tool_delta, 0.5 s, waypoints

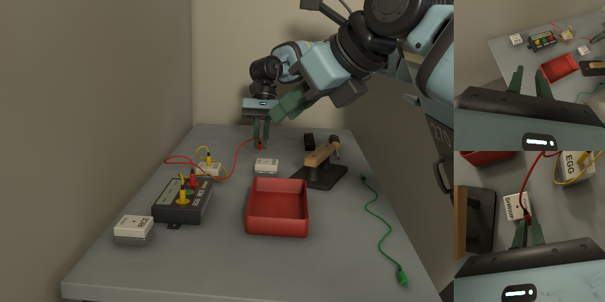R 93 331 1162, -8 91 -41, -99 -2 15, 11. L 84 128 620, -54 67 52, 69 -1 72, 26. Base. Camera 400, 0 29 96, 100 -1 0

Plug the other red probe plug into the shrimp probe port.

R468524500502440493489 L500500500 B500500500
